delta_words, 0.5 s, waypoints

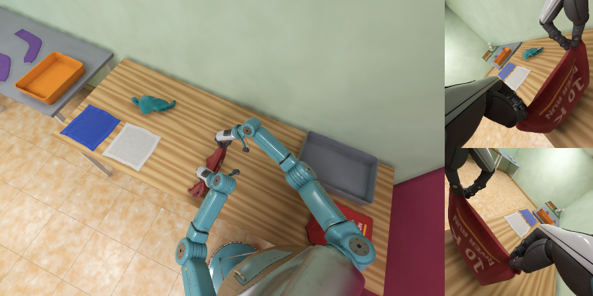R 78 982 495, 0 100 0, -98 0 20, 0, tips 15 36 126, 22 50 126, 4 51 126. L -1 984 318, 1 100 0, 77 -1 -63, 0, tips 15 -36 124, 21 -51 126, 5 -52 126. Base. Camera 1296, 7 90 44, 100 -8 0

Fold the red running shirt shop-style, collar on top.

R right 4 up 14 near 5 tipaway 0t503534484i497478489m501490495 L left 2 up 15 near 2 cw 1 close 1t503472487i499519491m499509495
